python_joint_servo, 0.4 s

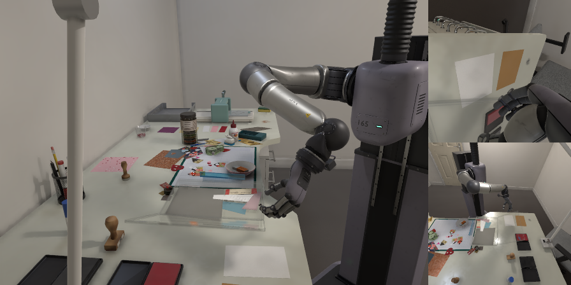R joints 100 21 70 110 -128 -87 22, 497 -27 125, 33 -75 -57, 64 63 -45, 39, tips 12 13 104, 18 65 105, 3 65 105, -11 66 102. Torso joints 705. Camera 950 381 487, -56 -76 -34, -79 61 -4
arm.servo_j([1.750, 0.366, 1.230, 1.914, -2.228, -1.520, 0.381])
arm.gripper.move(0.039)
arm.move_thumb(0.012, 0.013, 0.104)
arm.move_index(0.018, 0.065, 0.105)
arm.move_middle(0.003, 0.065, 0.105)
arm.move_ring(-0.011, 0.066, 0.102)
torso.move(0.705)

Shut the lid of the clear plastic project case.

arm.servo_j([1.710, 0.039, 1.150, 1.611, -2.310, -1.517, 0.259])
